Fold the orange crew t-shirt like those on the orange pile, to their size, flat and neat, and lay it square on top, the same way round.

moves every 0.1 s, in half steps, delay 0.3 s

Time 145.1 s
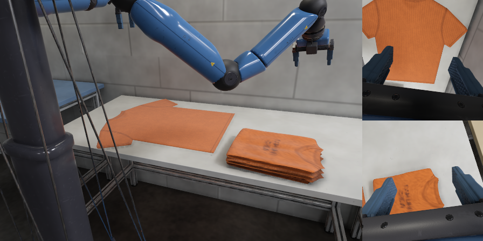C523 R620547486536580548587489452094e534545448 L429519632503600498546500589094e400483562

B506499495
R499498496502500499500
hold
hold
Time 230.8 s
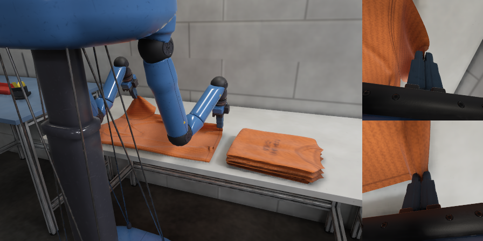C523 R545635546507598517537481591005e494612480 L430611606517589541534455583004e392611527

R498496491509500498500 L486476468510500497500
R498498491507500496500 L487478466510500497500
R498500491507500496500 L487482466510500497500
R497500490506500498500 L486490468507500496500
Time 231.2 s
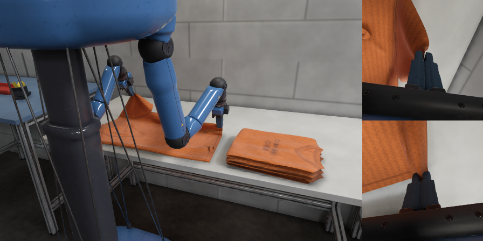C523 R544634544509597523536475590005e491613476 L427605599520585549532447579004e388613521

R497500490507500496500 L486498468
R497504490507500496500 L487514466
R498506491507500496500 L487528466496500501500
R497510490507500496500 L486534468494500502500
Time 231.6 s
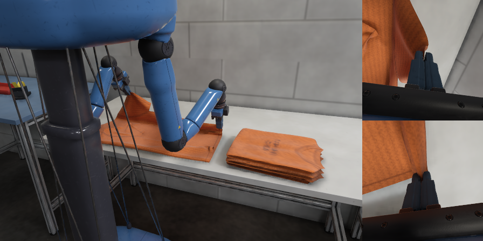C523 R544634542511595528535469588005e488614472 L424602591522581554531441575004e384614513

R495510491507500496500 L486536468494500502500
R495510491509500498500 L487536466494500502500
R498508491509500498500 L487534466494500502500
R498508491507500496500 L486536468494500502500
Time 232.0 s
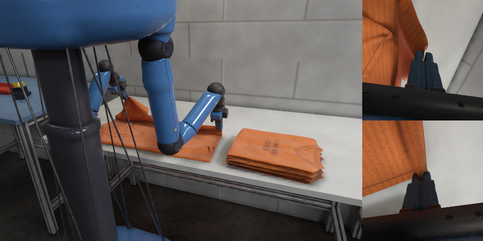C523 R543636539514593534535463586005e483615467 L421608584521583552531444577004e378615503

R497510490507500496500 L487536469494500502500
R495510491507500496500 L487534469494500502500
R496508493507502496500 L488530471494500502500
R498506494507502496500 L488526473494500502500
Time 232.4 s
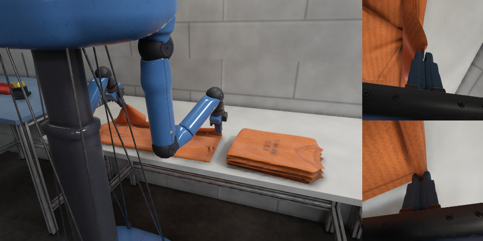C523 R542638537516590540534457584005e479615463 L418616577520585548532448579004e372614493

R498506494506500498500 L492522478
R499506496 L493518482497500503500
R499504496502500499500 L494514487
R500502497502500499500 L496508493
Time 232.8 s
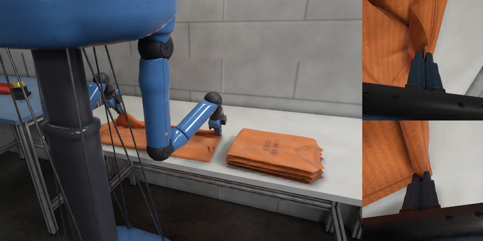C523 R541640536518588545533452581005e475615459 L415623570518588545533452581004e368612486

hold
hold
hold
hold
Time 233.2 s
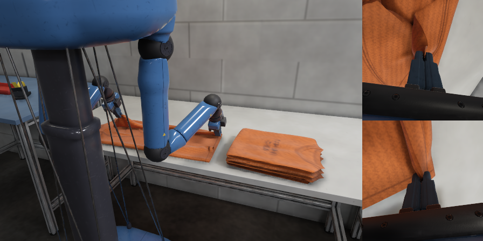C523 R541640535519587546533450581005e474615458 L414625568517588544533453582004e366612484

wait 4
R500500500 L500502500
Re497490497 Le498490494
Re493482495 Le495480491
R499502498e492476494 Le494472490
Re492472494 Le493468488
Re492468494 Le491464486
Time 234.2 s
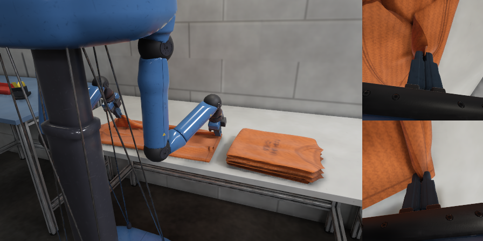C523 R541640535519587546533450581005e473613458 L414625568517588544533453582004e365610483

R500500500e493464495 Le491460486
Re493460495 Le491456486
Re493458495 Le491454486
R500500500e495458497 Le493454488
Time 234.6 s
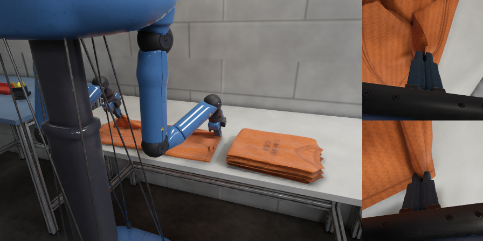C523 R541641535519587546533451581005e472606456 L414626568517588544533453582004e364602480

Re495460497 Le494456490
Re497460497 Le495458491
Re497460497 Le496458493
Re499462498 Le498460494
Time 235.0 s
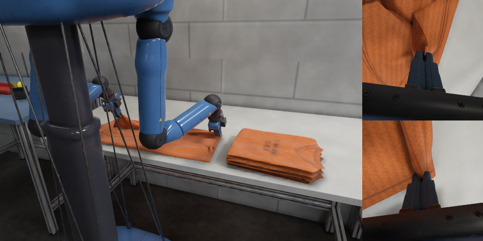C523 R541641535519587546533451581005e471597455 L414626568517588543533453582004e362592477

Re499466498 Le498464494
R500498500e500472500 L500498500e497470497
Re500476500 Le499476498
hold
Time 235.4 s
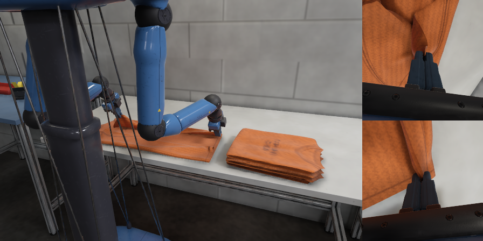C523 R541641535519587546533451581005e471588455 L414626568517588544533453582004e361583476

R500498500e500490500 L502498499e500490500
hold
L500498500
hold
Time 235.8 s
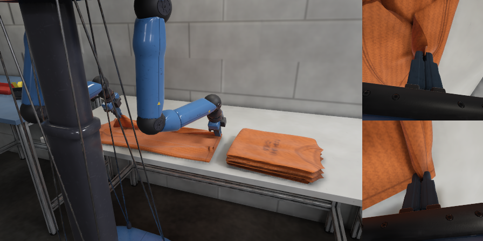C523 R541641535519587546533451581005e471585455 L414626568517588544533453582004e361579476

hold
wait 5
R500500497 L499504496497500500500
L495508491
R500500497 L494512487496500501500
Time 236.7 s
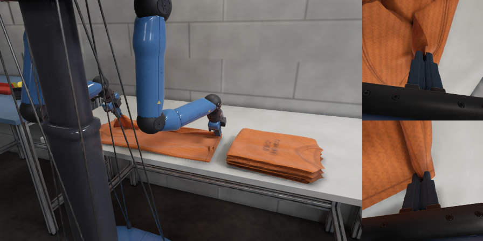C523 R541640535519587546533450581005e471585455 L415625568517588544533453582004e361579476

R499500496 L493516482494500502500
L493516480494500502500
R500500497 L493516480494500502500
R499500496 L492516481494500502500
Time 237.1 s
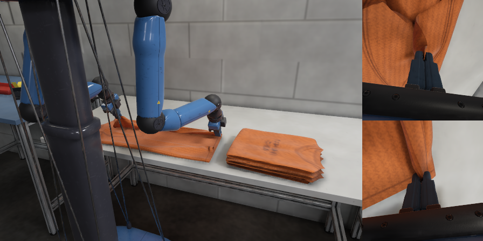C523 R541641535519587546533451581005e470584455 L414628566517590541534456583004e360578474

L492516481494500502500
R500500497 L493516480494500502500
R499500496503500500500 L493516480494500502500
L490516479493500504500
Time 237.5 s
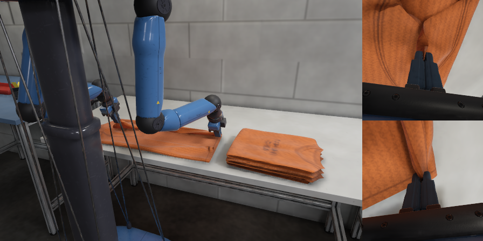C523 R541641534519587546533451581005e470584455 L412631561515592537534460585004e359577473

R499500498 L492516478490500503500
R499500496 L492516478490500503500
L493516480491500505500
R500500497 L494512484493500504500
